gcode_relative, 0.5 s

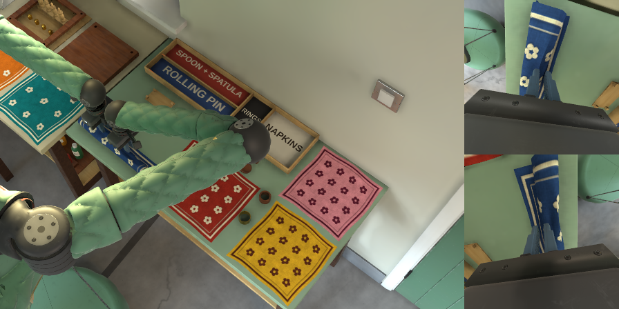R 571 -96 50, 0 0 -100, -97 26 0, 11. L 603 20 51, 0 0 -100, 96 -26 0, 11. Base. Camera -160 -813 1809, 43 19 -88, 42 -91 0

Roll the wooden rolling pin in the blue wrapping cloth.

T1 G91 G1 X2.9 Y-1.1 Z-8.4
T2 G91 G1 X3.4 Y-1.4 Z-9.1
